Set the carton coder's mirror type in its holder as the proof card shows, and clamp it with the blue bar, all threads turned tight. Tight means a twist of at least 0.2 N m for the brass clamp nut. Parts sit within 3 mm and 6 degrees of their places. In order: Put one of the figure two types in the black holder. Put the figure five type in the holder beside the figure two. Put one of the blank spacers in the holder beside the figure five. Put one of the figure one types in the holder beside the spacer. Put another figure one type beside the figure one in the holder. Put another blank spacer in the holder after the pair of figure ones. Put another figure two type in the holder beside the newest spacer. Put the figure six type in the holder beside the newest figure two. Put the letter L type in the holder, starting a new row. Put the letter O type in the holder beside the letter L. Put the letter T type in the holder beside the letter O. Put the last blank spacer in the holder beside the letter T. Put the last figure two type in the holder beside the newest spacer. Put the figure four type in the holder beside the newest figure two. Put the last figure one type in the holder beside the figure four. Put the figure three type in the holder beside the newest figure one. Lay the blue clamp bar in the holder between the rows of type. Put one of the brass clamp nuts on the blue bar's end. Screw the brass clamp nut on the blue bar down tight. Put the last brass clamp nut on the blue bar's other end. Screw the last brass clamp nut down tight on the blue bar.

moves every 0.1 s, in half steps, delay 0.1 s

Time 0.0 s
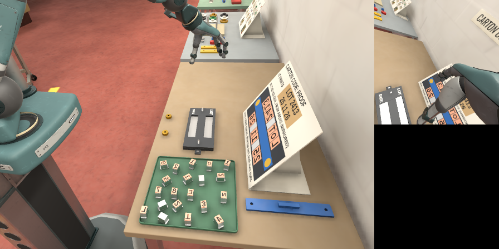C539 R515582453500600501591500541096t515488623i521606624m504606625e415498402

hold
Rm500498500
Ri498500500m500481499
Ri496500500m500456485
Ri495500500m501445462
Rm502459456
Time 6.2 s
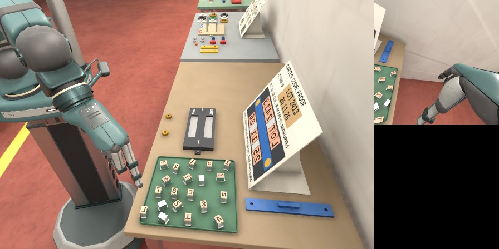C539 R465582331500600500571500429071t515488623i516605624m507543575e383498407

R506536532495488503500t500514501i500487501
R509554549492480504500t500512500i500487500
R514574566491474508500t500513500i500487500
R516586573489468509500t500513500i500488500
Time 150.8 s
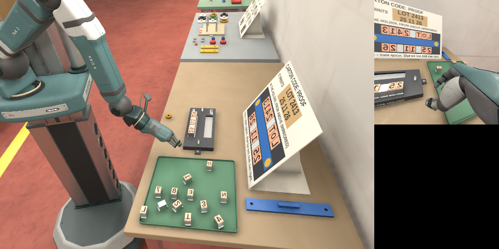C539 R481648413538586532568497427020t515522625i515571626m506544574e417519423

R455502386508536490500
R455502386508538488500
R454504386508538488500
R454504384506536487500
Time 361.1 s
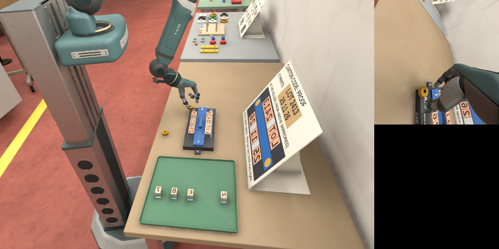C539 R500649482524594475577497564024t515520625i515574625m507544574e501518483

R489502507487480494500
R494502504
R497500501
R500500500500500500500
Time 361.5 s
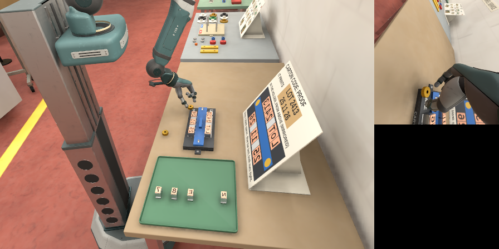C539 R498649483532590471567500574024t515520625i515574625m507544574e501520486

hold
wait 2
R499508502
R499516504500498500500
R499520504
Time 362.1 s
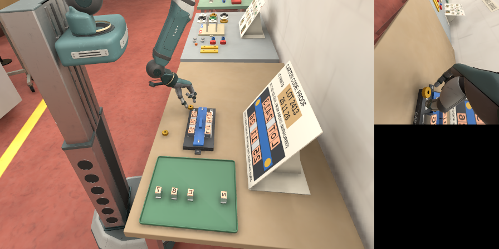C539 R498650483532590471567500574024t515520625i515574625m507544574e501521486

R499518502
R500514500
R500508500
R500504500
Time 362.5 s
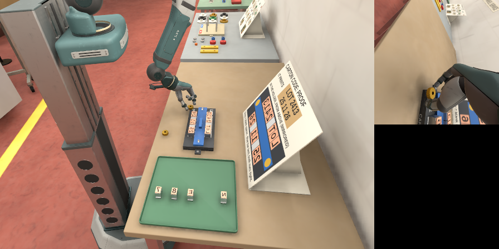C539 R498654484532590471566500575024t515520625i515574625m507544574e501524487

hold
Rt501506500i500496500
hold
Rt500506500i500496500
Rt500505500i500496500
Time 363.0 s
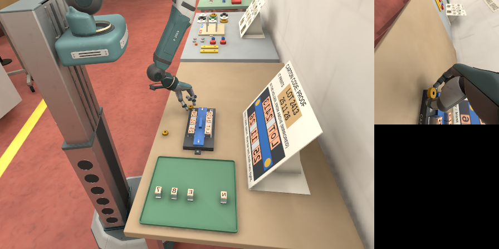C539 R498654484532590471566500575018t515524625i515571625m507544574e501525487

Rt500505500i500496500
Rt500505500i500496500
Rt500501500i500499500
Rt500504498i500496499m500499499
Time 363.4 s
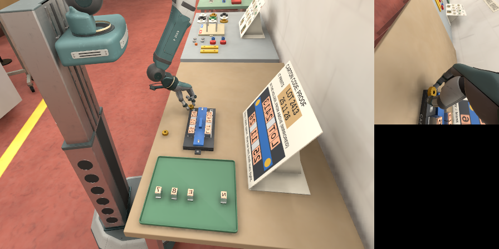C539 R498654484532590471566500575012t515529625i515568625m507544574e501525487

Rt500505498i500495499m500500497
Rt500506499i500494499
Ri501494499m500500497
Rm500500497
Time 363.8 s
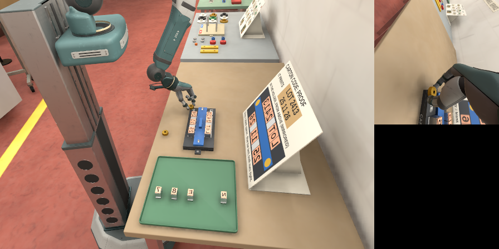C539 R498654484532590471566500575011t515529624i515567625m507544572e501525487

Rm500500497
R500498500m500500497
R500490500
R507480498500502500500
